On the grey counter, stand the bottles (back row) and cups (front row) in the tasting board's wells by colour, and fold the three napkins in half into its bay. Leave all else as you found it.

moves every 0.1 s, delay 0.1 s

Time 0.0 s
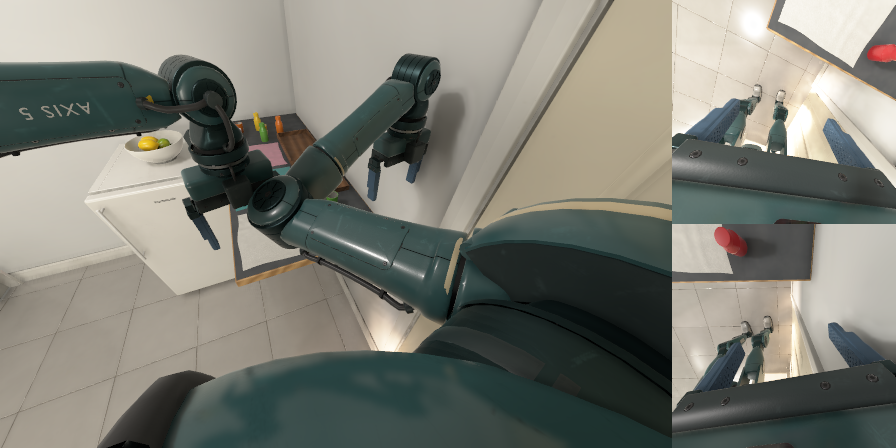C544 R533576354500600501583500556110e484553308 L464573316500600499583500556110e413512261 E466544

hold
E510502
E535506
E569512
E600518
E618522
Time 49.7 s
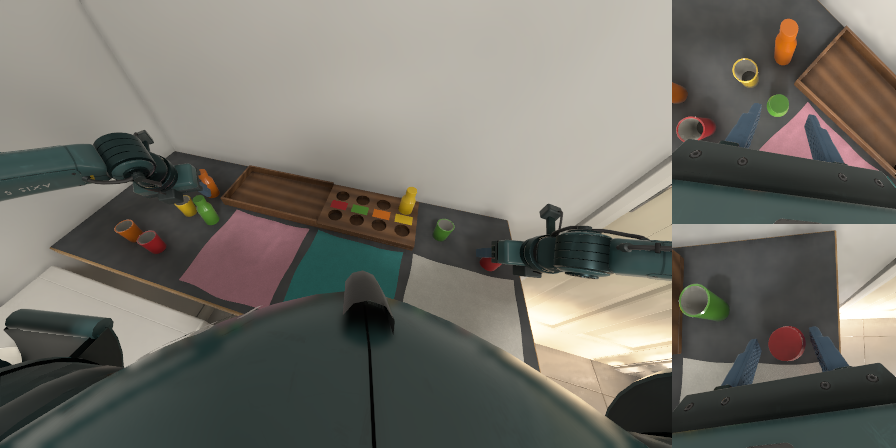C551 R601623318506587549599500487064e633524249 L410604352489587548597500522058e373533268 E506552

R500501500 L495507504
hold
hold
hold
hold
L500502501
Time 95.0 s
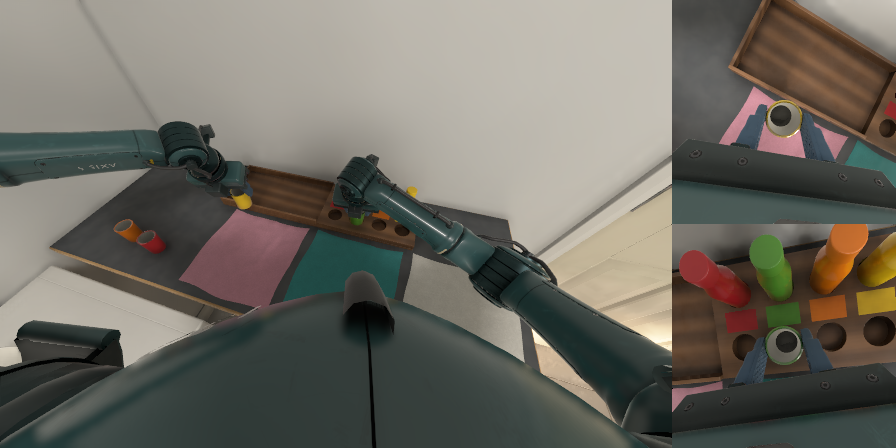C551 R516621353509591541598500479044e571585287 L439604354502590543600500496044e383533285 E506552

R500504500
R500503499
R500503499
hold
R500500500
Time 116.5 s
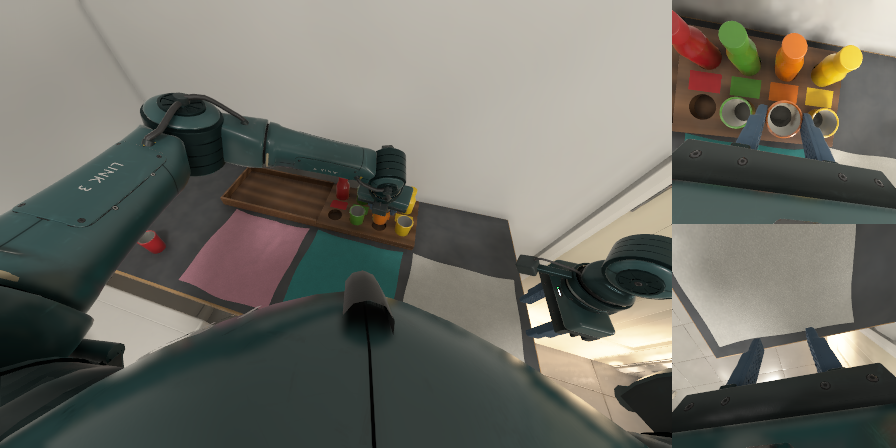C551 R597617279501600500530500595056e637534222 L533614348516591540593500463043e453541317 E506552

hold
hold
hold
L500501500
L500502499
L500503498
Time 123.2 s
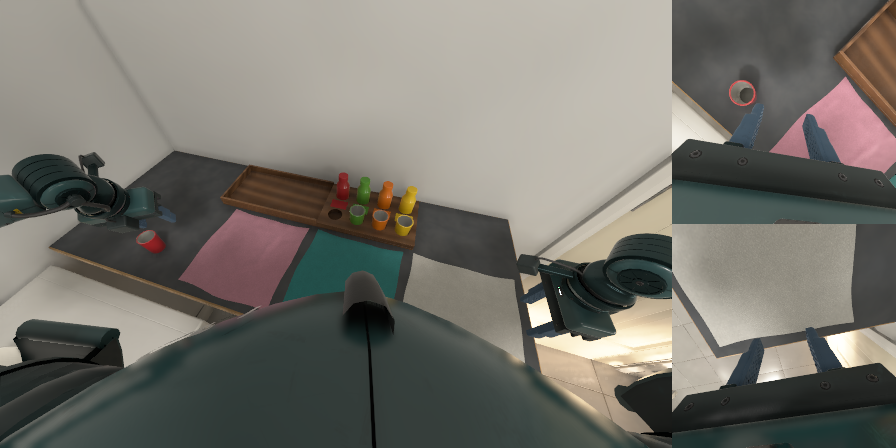C551 R597617279501600500530500595056e637534222 L395603330488591541596500527052e368539242 E506552

L468510498500498500500
L477510500
L484508500
L491504500
hold
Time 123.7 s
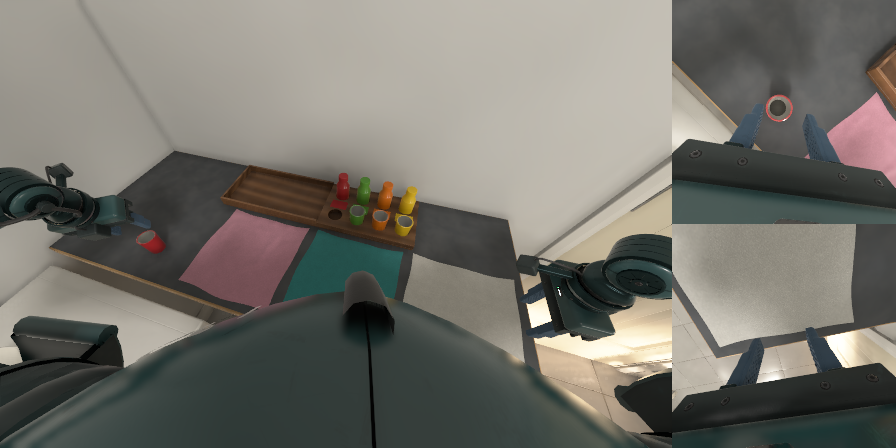C552 R597617279501600500530500595056e637534222 L380608328487591540595500531052e368541236 E506552

L500500500
hold
L501501500500500500511
L500503501
L500506502
L500510503
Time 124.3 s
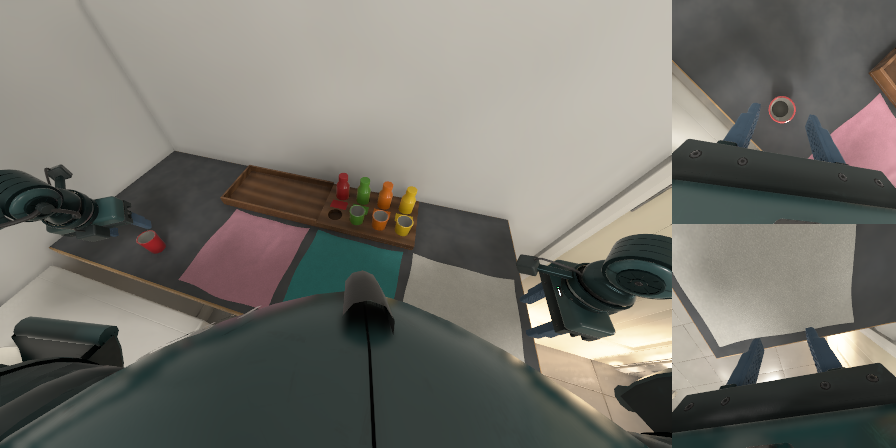C551 R597617279501600500530500595056e637534222 L379609329487591540595500531063e368541236 E506552

L500514504
L499518504500500501500
L499521504
L499520504
L500517502
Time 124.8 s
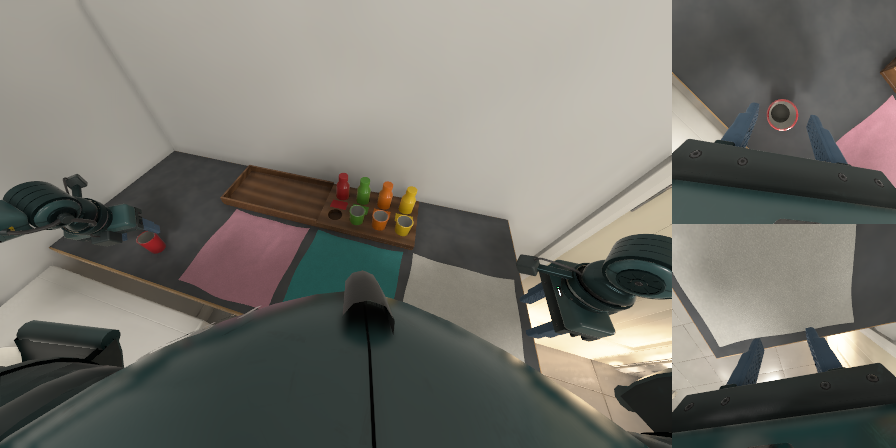C551 R597617279501600500530500595056e637534222 L379617330487591540595501531063e368540241 E506552

L500512501
L500509500
hold
L500501501
hold
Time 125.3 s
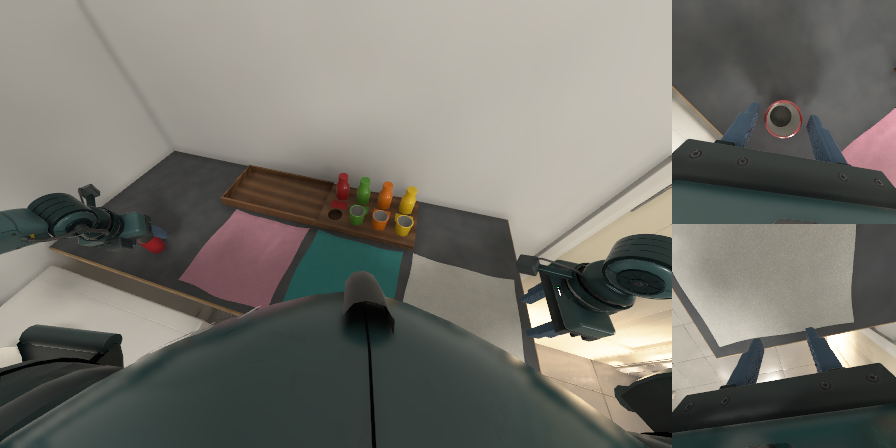C551 R597617279501600500530500595056e637534222 L379623331487591540595500531063e368539245 E506552

hold
L500500500500501500497
hold
hold
L500500500500500500497
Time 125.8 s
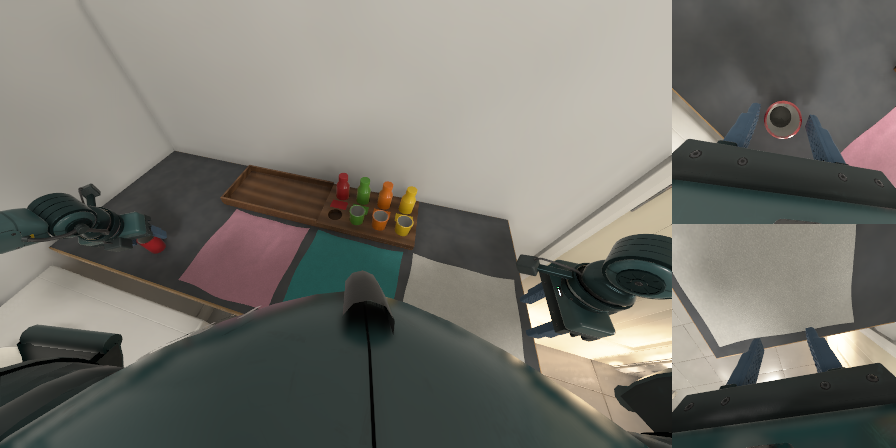C551 R597617279501600500530500595056e637534222 L379623331487591540595501530060e368539245 E506552

hold
L500500500500500500497
hold
L500500500500500500497
hold
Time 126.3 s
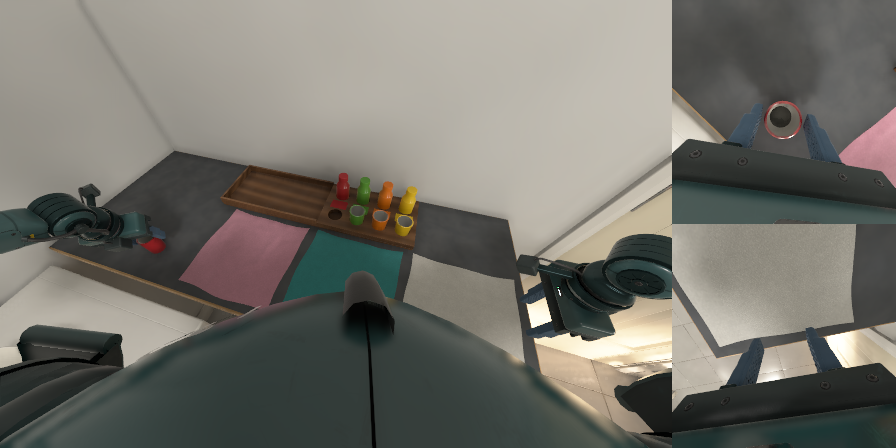C551 R597617279501600500530500595056e637534222 L379623331487591540595501530051e368539245 E506552

L500500500500500500497
hold
L500500500500499500497
hold
L500500500500500500497
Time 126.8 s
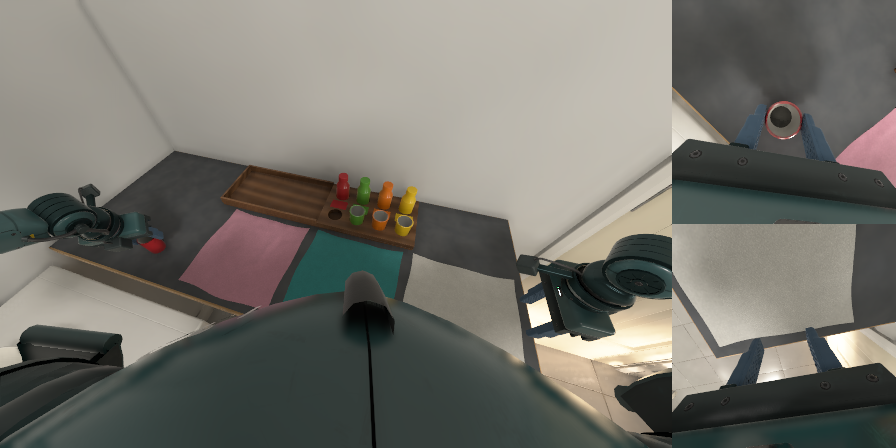C551 R597617279501600500530500595056e637534222 L379623331487591540595501531045e368539245 E506552

hold
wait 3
L500494500
L500487500
L501478500
L503473500
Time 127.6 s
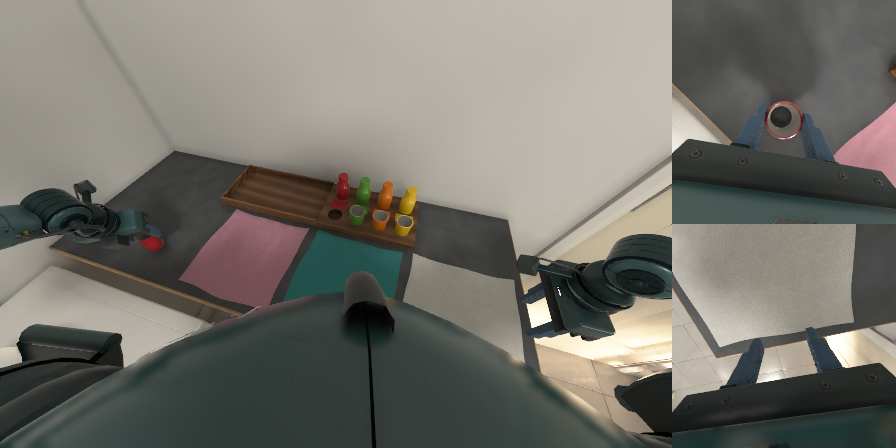C551 R597617279501600500530500595056e637534222 L379619331487591540595501530044e368539244 E506552

L515473503500502500500
L528477506500504500500
L539486508500505500500
L543493509500506500500
L544498509500506500500
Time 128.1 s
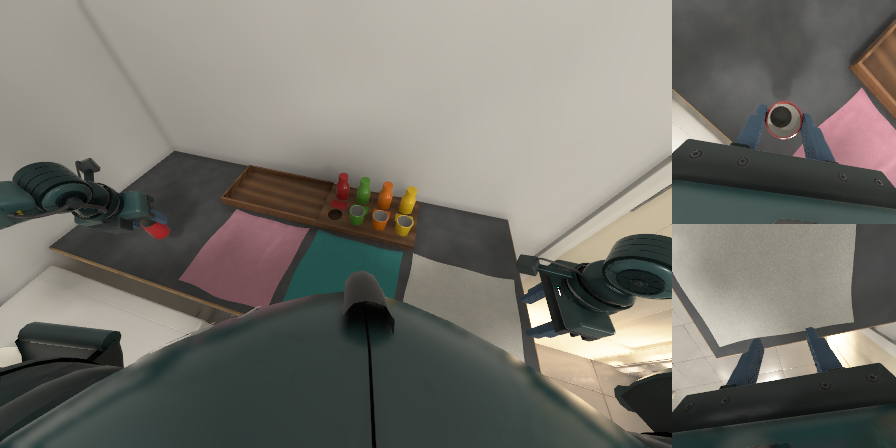C551 R597617279501600500530500595056e637534222 L391608334489591541597501525044e368539244 E506552

L545498509500506500500
L545498509500506500500
Re500501500 L545498509500506499500e508493534
L545498510500506499500e510492535
L545497510500506500500e513491537
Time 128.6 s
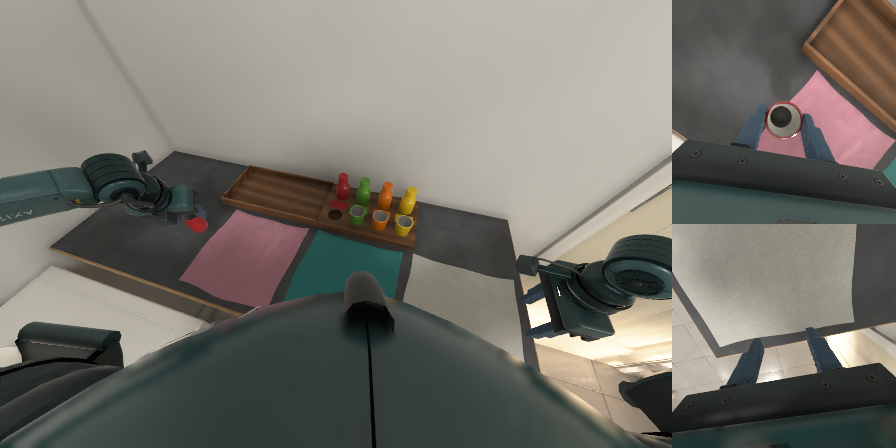C551 R597617279501600500530500595056e637535222 L415608338494591542599500514044e370537259 E506552

L545499508500506500500
L545498508500506500500
L545498509500506499500
L545497509500506499500
L545498509500506500500
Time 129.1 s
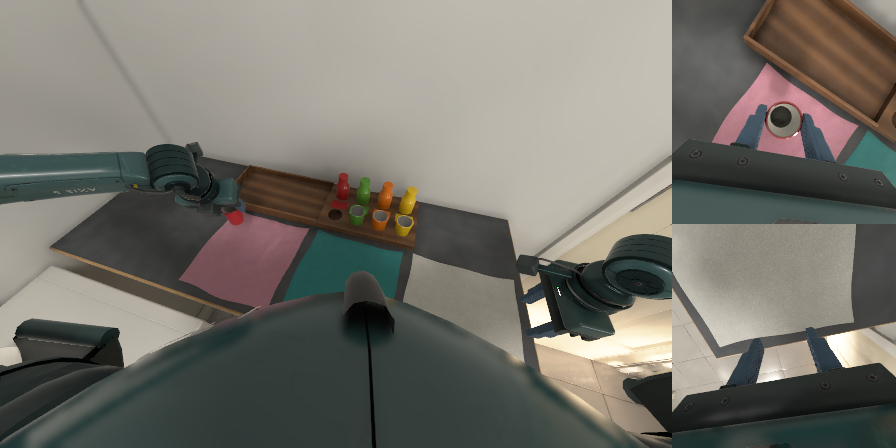C551 R597617279501600500530500595056e637535222 L438607343499591542600500504044e378533279 E506552

L545497509500506500500e528495535
L545498509500506500500e529494533
L545497509500506500500e531495531
L545497508500506499500
L545497508500506499500
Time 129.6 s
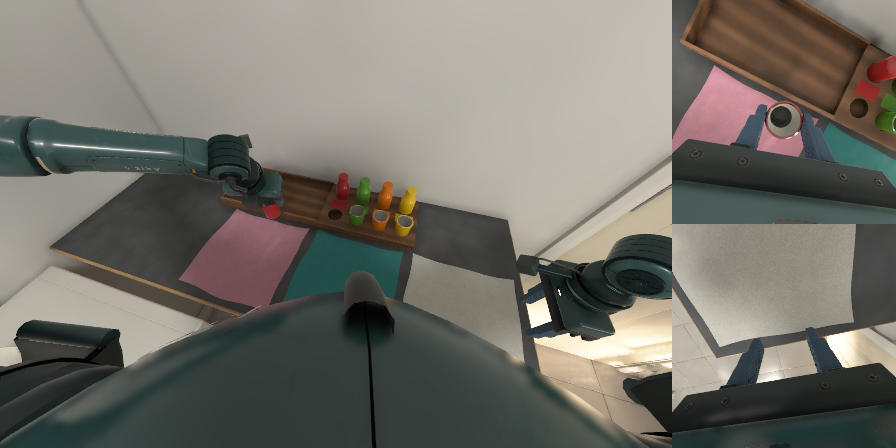C551 R597617279501600500530500595056e637535222 L462606348503591542600500493044e393531297 E506552

L544498508500506500500
L545498509501506500500
L545498509501506500500
L544499509500506500500
L542505510500505500500
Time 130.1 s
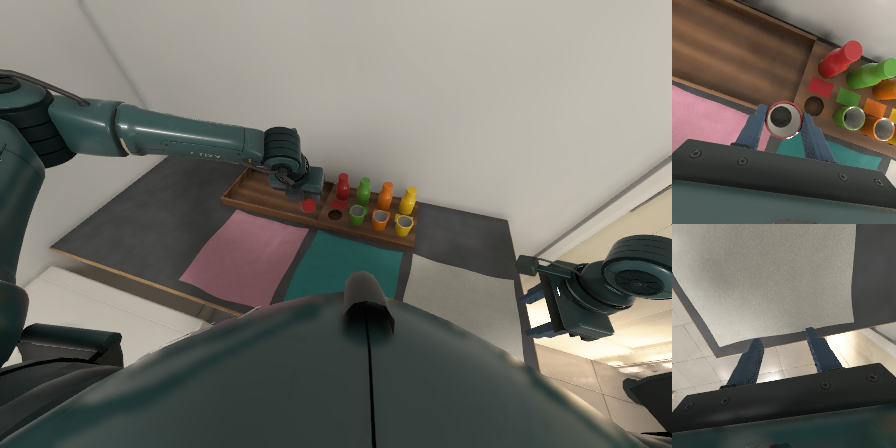C551 R597617279501600500530500595056e637535222 L485605352507591542598500482044e411532309 E506552

L538513511
L529519510500501499500e531510510
L520521508
L509519505
L503516501
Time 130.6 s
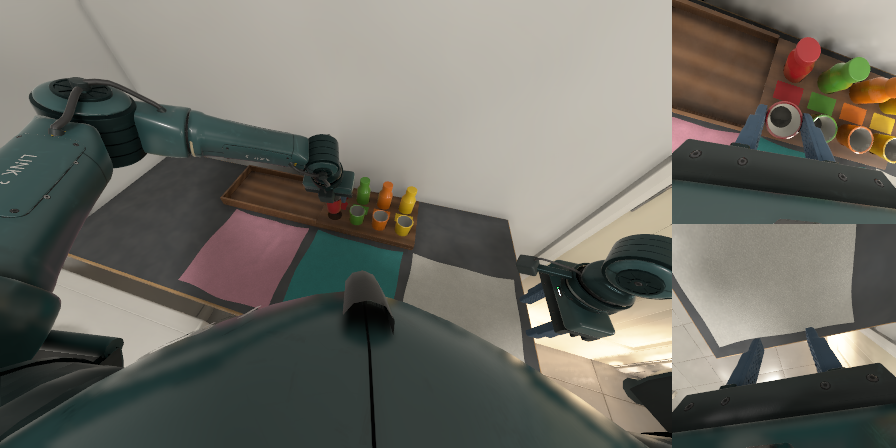C552 R597617279501600500530500595056e637535222 L501613357509591541598500479044e428536315 E506552

L500509500
hold
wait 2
L499500500
L499502499
L500503499
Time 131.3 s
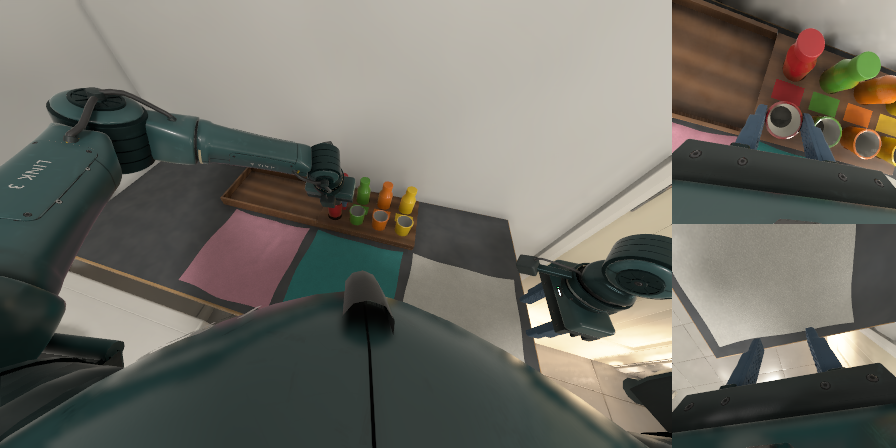C551 R597617279501600500530500595056e637535222 L501616357509591541598499479044e429538315 E506552

hold
L500502500
L500503500
L500505500
L500505500
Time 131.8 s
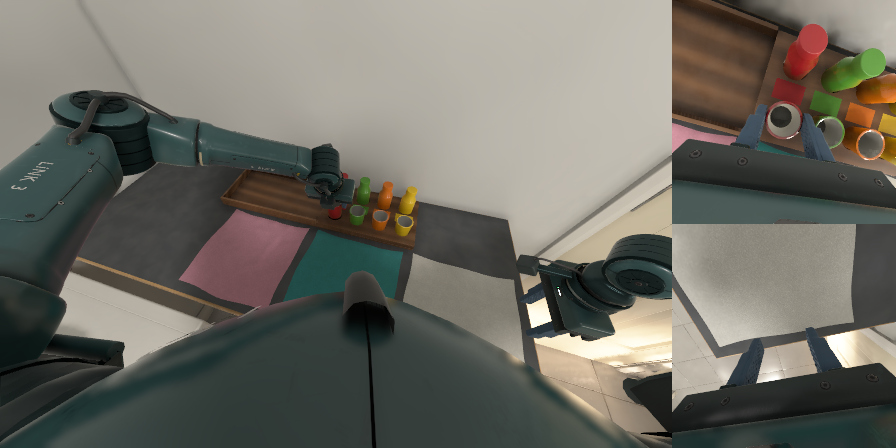C551 R597617279501600500530500595056e637535222 L501617357509591541598499479044e429539315 E506552

L500505500
L500504500
L500504499
L500504499
L500503500
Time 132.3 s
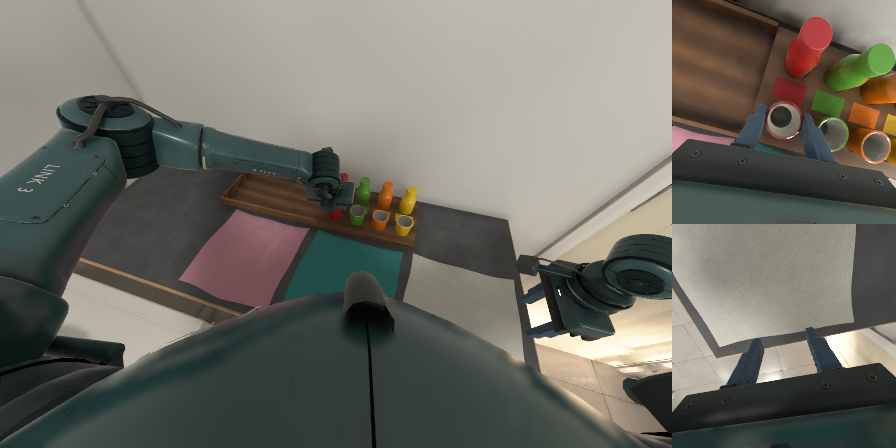C551 R597617279501600500530500595056e637535222 L501620357509591541598499479044e430540315 E506552

L500503501
L500503500
L500503500
hold
L500500500
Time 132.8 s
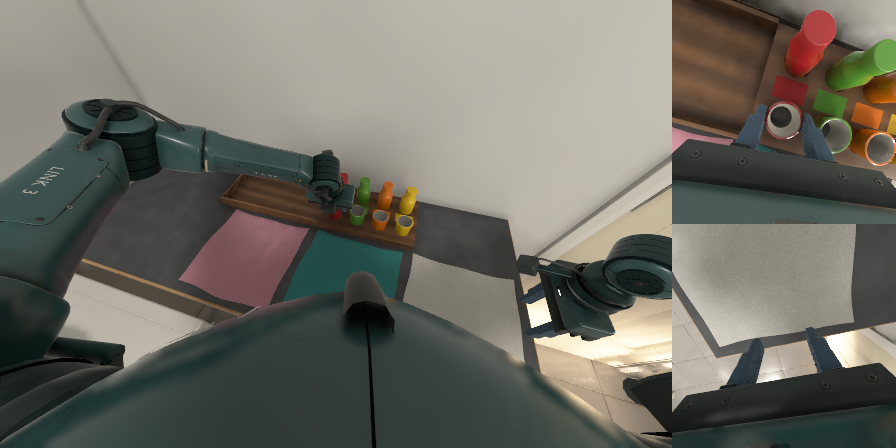C551 R597617279501600500530500595056e637535222 L501621357509591541598499479044e430541316 E506552

hold
hold
hold
hold
hold
L500500500500500500509
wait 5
L499494498
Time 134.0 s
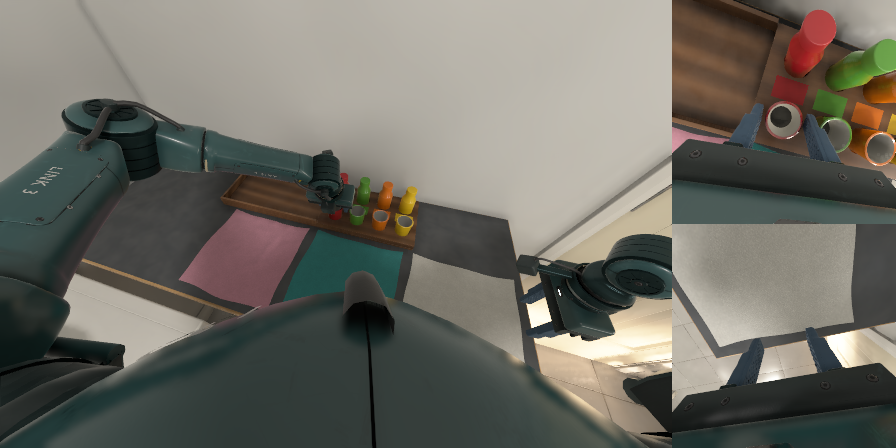C551 R597617279501600500530500595056e637535222 L501621357509591541598499479053e430541315 E506552

L499487496
L498479494
L499474491
L502471486500498500500
L505473481499496500500
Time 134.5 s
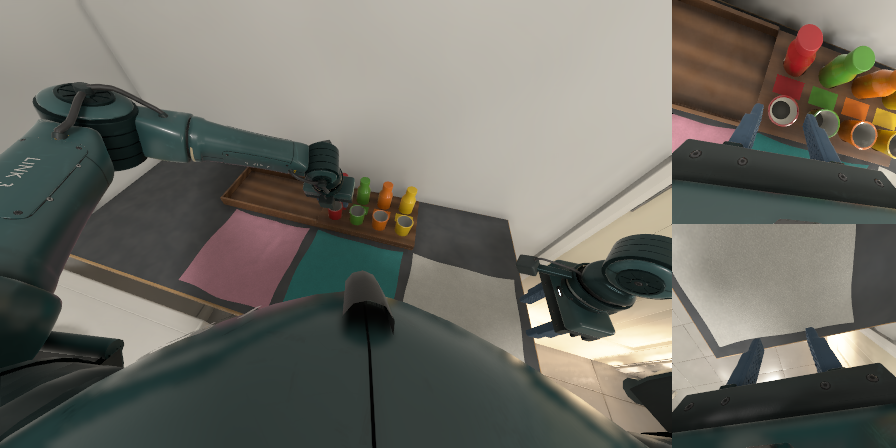C551 R597617279501600500530500595056e637535222 L501612354509591541598499479053e427537315 E506552

L508481481497492500500
L510490483496488500500
L511497483495486500500
L513500482496486499500
L514501481496486499500
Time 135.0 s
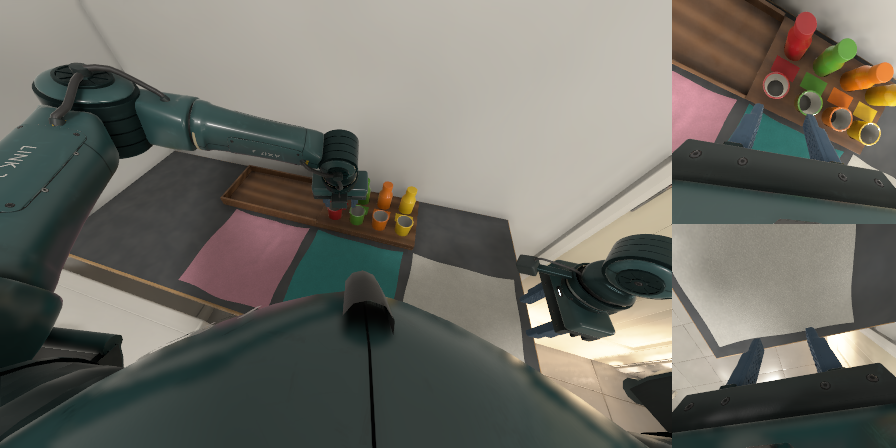C551 R597617279501600500530500595056e637535222 L505605344502593537600499498053e431532316 E506552

L514501480496486499500
L514501480495486499500
L514501481495486499500
L514501481496486499500
L515501480496486499500
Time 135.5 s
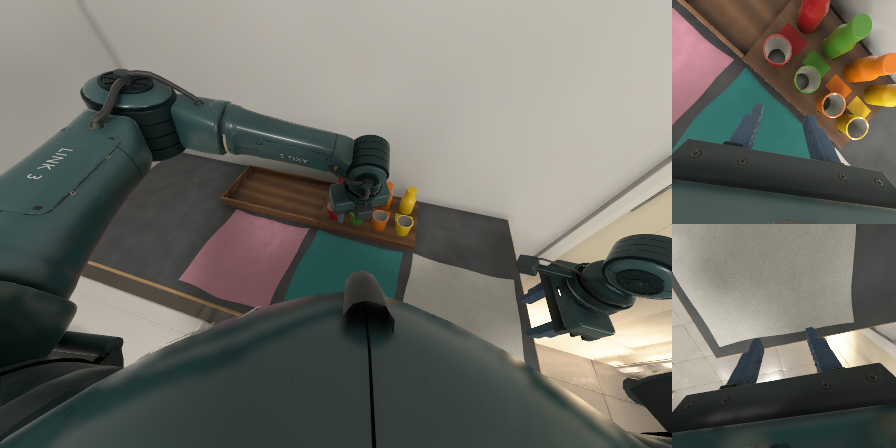C551 R597617279501600500530500595056e637535222 L512605334495595530597498523053e441534317 E506552

L515501480496486500500
L515501480495486500500
L514502481496486499500
L514503481496486499500
L515504481496486498500
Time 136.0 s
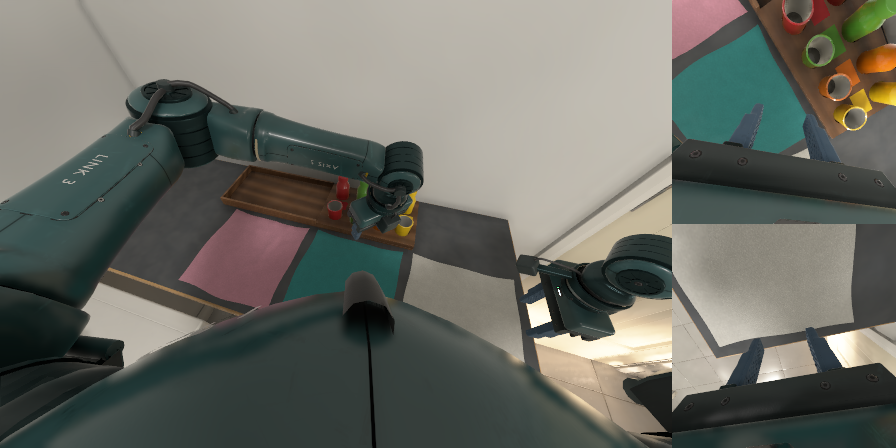C551 R597617279501600500530500595056e637535222 L520606324489597520588500548053e452537317 E506552

L517505481496486497500
L517506481497486497500
L517507480497486497500
L517507480498486496500
L517508481498486496500
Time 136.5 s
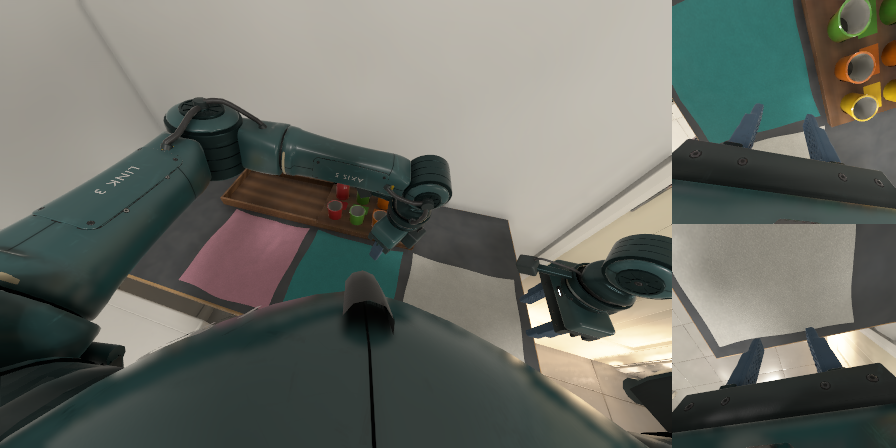C551 R597617279501600500530500595056e637535222 L529609314490599512573500569053e460541316 E506552

L517508482497487496500
L518508482497487496500
L518509481497486496500
L518508481498486496500
L518508481498486496500
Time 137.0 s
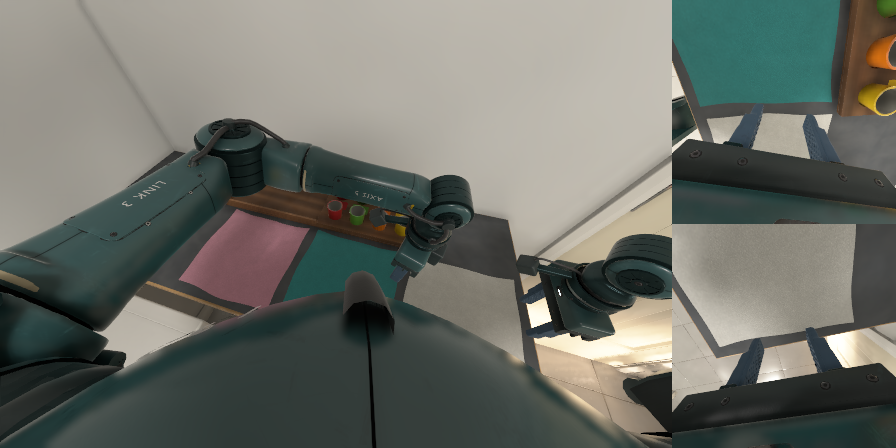C551 R597617279501600500530500595056e637535222 L538613304494600505553499585053e467547313 E506552

L517508482497486497500
L515507484497488497500
L513505487498490497500
L510504490499493498500
L506503493499495499500
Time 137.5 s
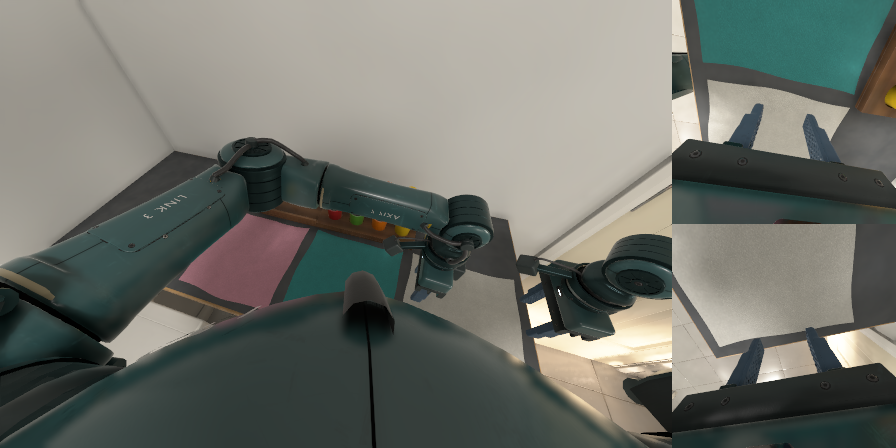C551 R597617279501600500530500595056e637535222 L546616295499600500533500594053e473551310 E506552

L503502496
L501501499500499499500
hold
hold
R500503499500500500497 L500503500500500500497
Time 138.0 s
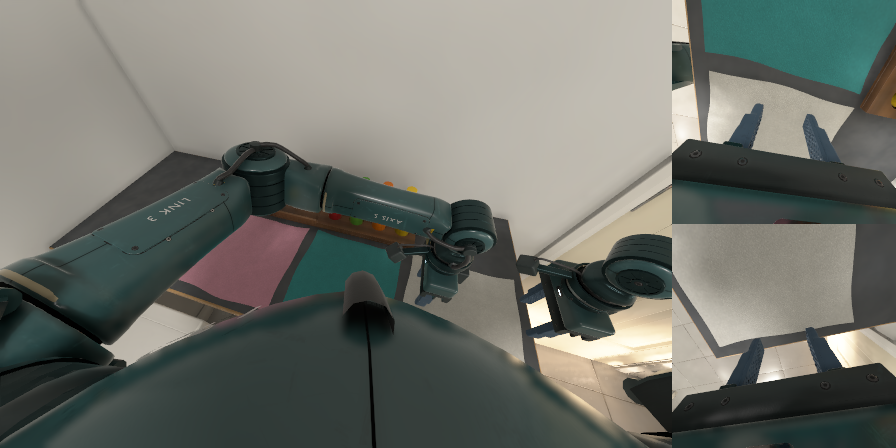C551 R597617279501600500530500595056e637535222 L547617294500600500530500595053e474553310 E506552

R500507498 L501506500
R499511498500500500497 L501510500
R499513497 L501513500
R500517496500500501500 L500517500
R500520496 L500519501
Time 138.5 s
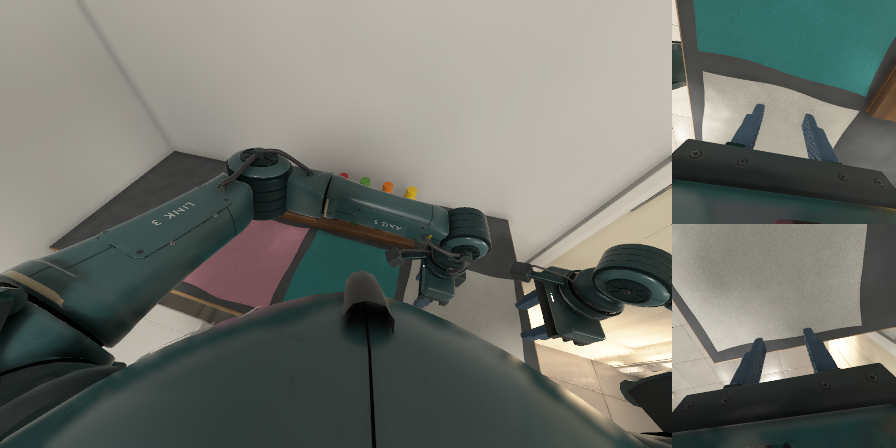C551 R596622278501600500530500595050e637536222 L547622294500600500530500595050e475554309 E506552

R499519497 L501518501
R499516499 L501515501
R500512499 L500511500
R500508500 L500508500
R500504500
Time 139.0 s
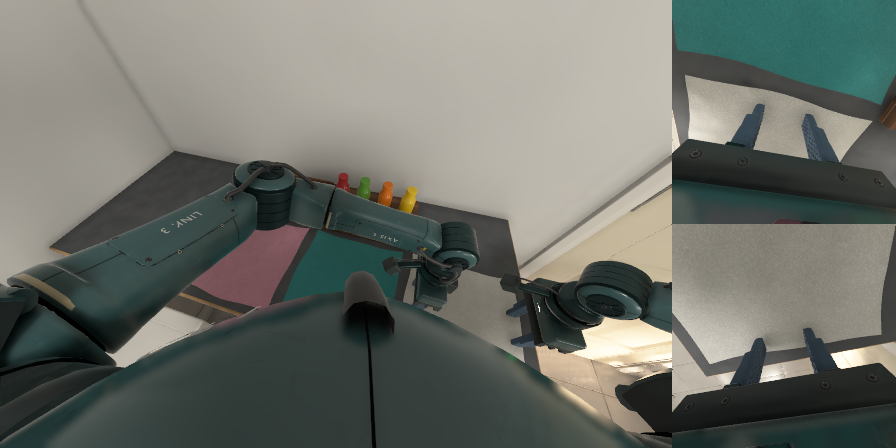C551 R596630277500600500530500595050e637540224 L548630294500600500530500595050e476559308 E506552

L500502500
hold
hold
R500500500
R500501500 L500501500
R500502500 L500502500
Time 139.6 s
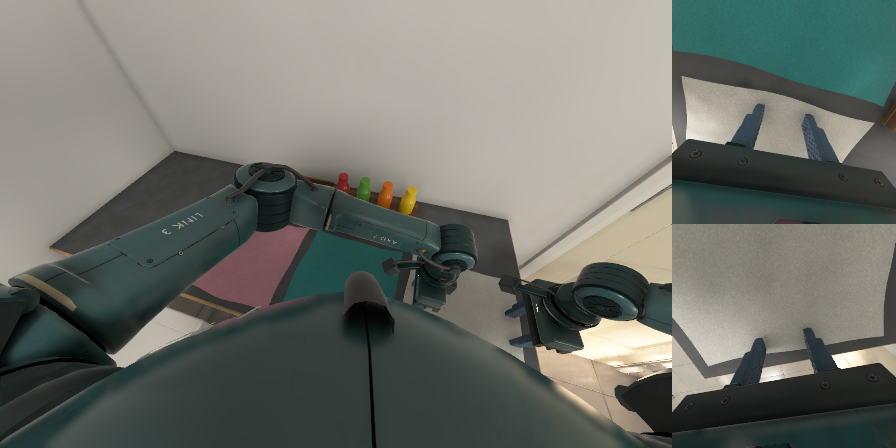C551 R596631277500600500530500595050e637540224 L548631294500600500530500595050e476559307 E506552

R500503500 L500503500
R500503500 L500503500
R500503500 L500504500
R500503500 L500504500
R500503500 L500503500
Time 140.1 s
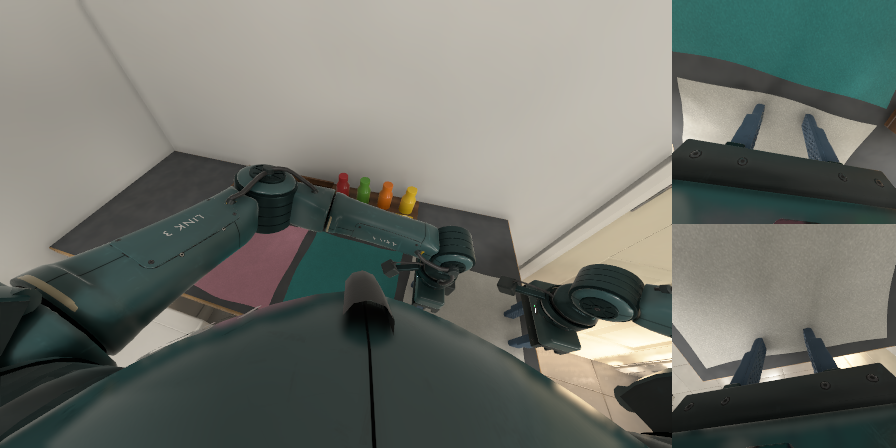C551 R596633277500600500530500595050e637541225 L548632294500600500530500595050e476560307 E506552

R500503500 L500503500
hold
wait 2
R500503500501500500497 L500503500500500500497
R500502500
R500502501501500500497
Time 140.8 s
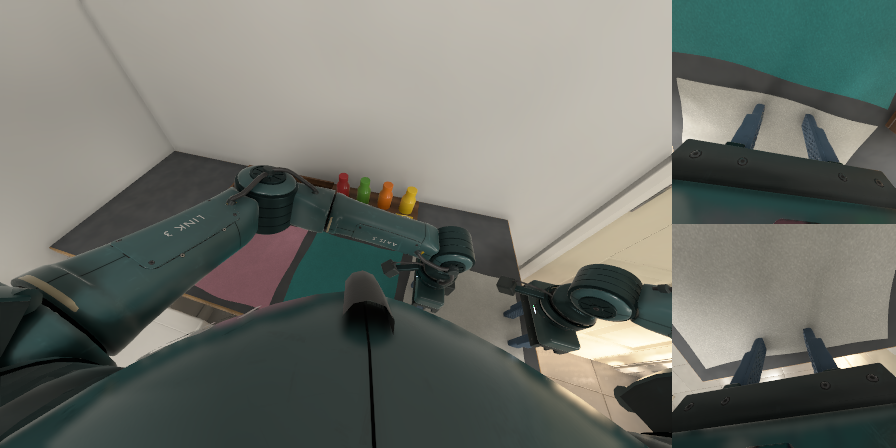C551 R596633276500600499530501595048e637541225 L548633295500600499530501595050e476560307 E506552

L500503500501500500496
R501502502501500500497 L500503500501500500508
L500503501500500500497
R501502502501500500497 L500503500
hold
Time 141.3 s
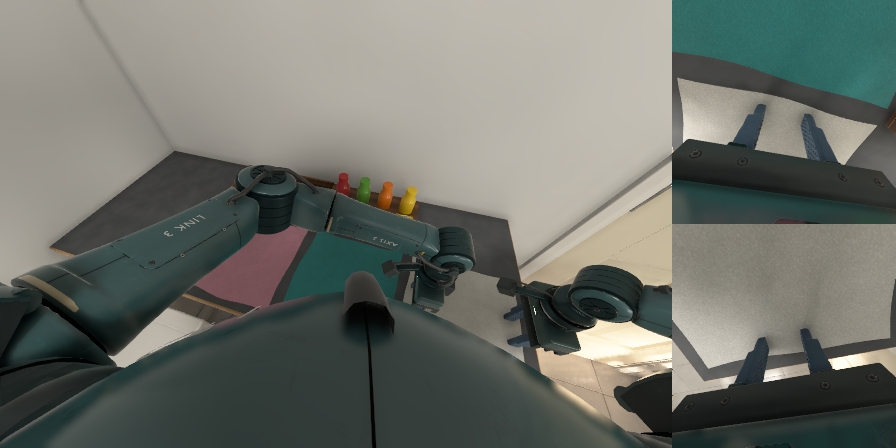C551 R596633276500600499530501595043e637541225 L548633294500600499530501595045e476560307 E506552

R501503502501500500497 L500503501501500500497
hold
R501502503501500500497 L500503501500500500497
hold
R501502503501500499497 L501503502500500500497
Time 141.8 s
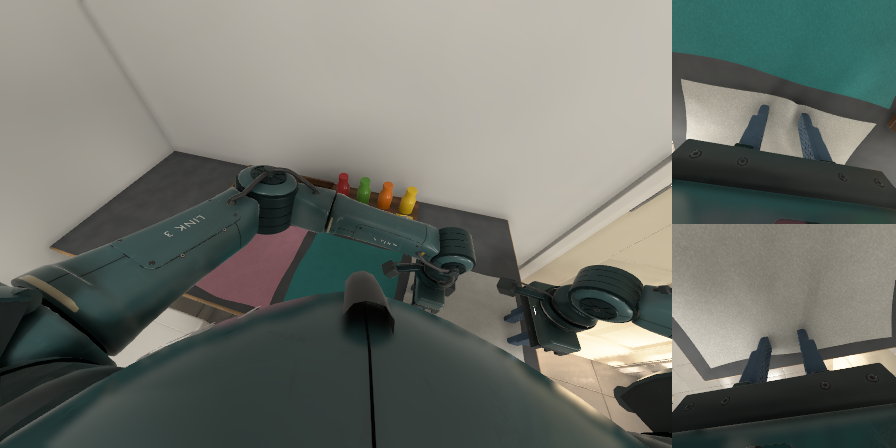C551 R596633276499600499530501595035e637541225 L548633294500600499530501595039e476560307 E506552

hold
R501503502501500500497 L500503501501500500497
hold
R501502502501500500497 L500504501500500500497
hold
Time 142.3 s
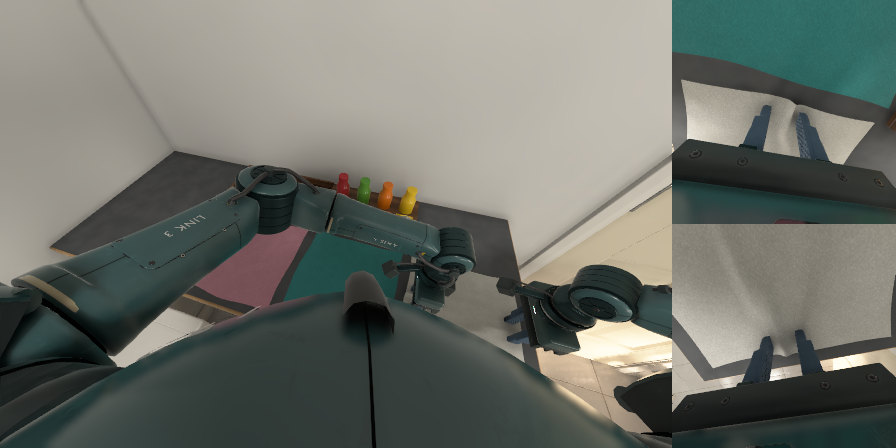C551 R596633276500600499530501595030e637541225 L548633294500600500530500595034e476560307 E506552

R501503503501500500497 L500503502500499500497
hold
R501502503501500500497 L500503501500500500497
hold
R501502502501500500497 L500503501500500500497
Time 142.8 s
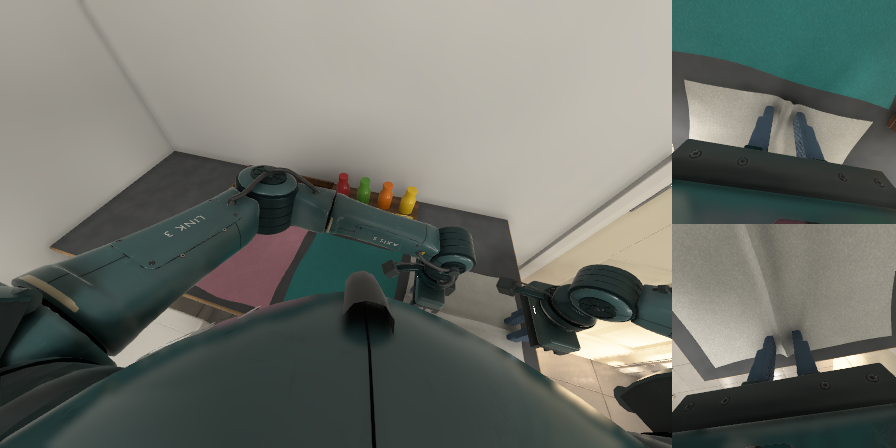C551 R596633276499600499530501595022e637541225 L548633294500600499530501595027e476560307 E506552

hold
R501503502501500499497 L500504501500500500497
hold
R501503502501500500497 L500503501500500500497
R501502502
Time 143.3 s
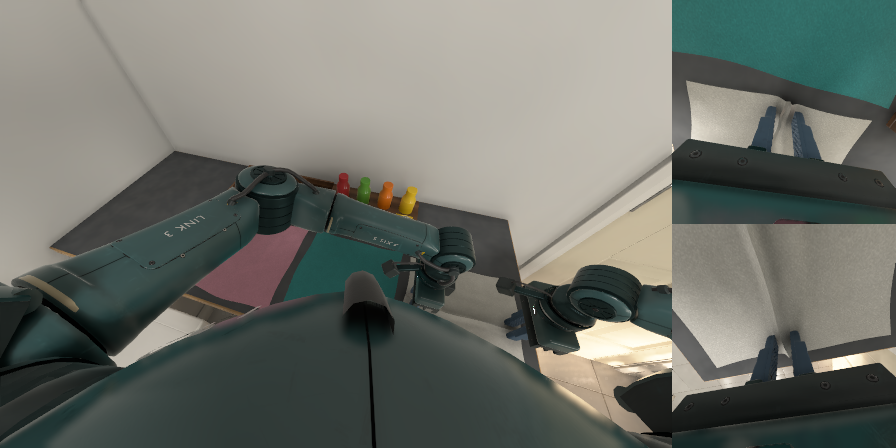C551 R596633276500600499530501595017e637541225 L548633294500600499530501595022e476560307 E506552

R501502502501500500497 L500503501500500500497
hold
R501503502501500500497 L500504500500500500497
hold
R501502502501500500497 L500503500500500500497
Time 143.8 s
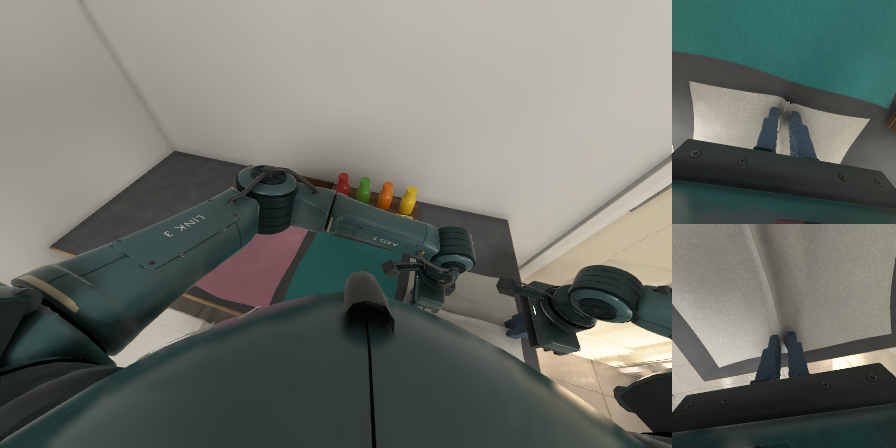C551 R596633276500600500530501595010e637541225 L548633295500600500530500595015e476560307 E506552

hold
R501503502500500500497 L500504501500500500497
hold
L499503500500500501497
R501502502
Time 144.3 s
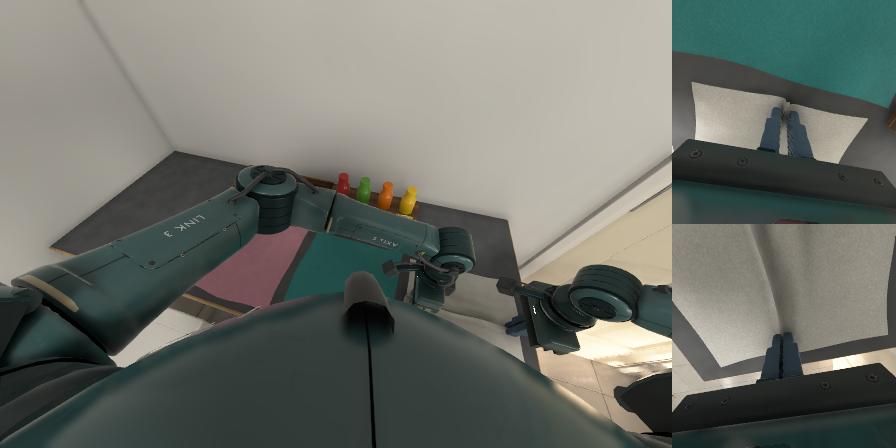C551 R596633276500600499530501595002e637541225 L548633295500600500530500595010e476560307 E506552

L500503501500500500497
R501503502501500500508 L500504501
hold
L500503501
R501502501
